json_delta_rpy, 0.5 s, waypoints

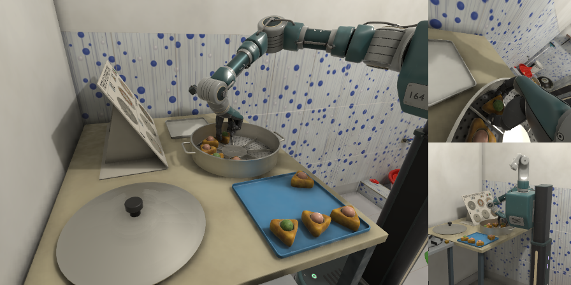R 445 -402 830, 0 -8 -100, -89 -45 4, 42, tips 15 17 124, 23 74 125, 6 73 125, -10 41 61, -21 40 55. Base. Camera 787 320 1194, -34 -83 -45, -93 37 3

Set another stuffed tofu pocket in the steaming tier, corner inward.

{"arm": {"position": {"x": -0.9, "y": 2.3, "z": 19.1}, "rotation": {"roll": -0.1, "pitch": -0.1, "yaw": 0.0}, "grip": 0.52, "thumb": {"thumb_x": -0.1, "thumb_y": -5.2, "thumb_z": 0.0}, "index": {"index_x": 0.1, "index_y": 5.5, "index_z": 0.2}, "middle": {"middle_x": 0.0, "middle_y": 5.9, "middle_z": 0.1}, "ring": {"ring_x": -0.2, "ring_y": -0.4, "ring_z": 0.5}, "little": {"little_x": 0.5, "little_y": 0.0, "little_z": 0.0}}, "base": {"forward": 0.0, "left": -0.3, "turn_left": 0.0}}
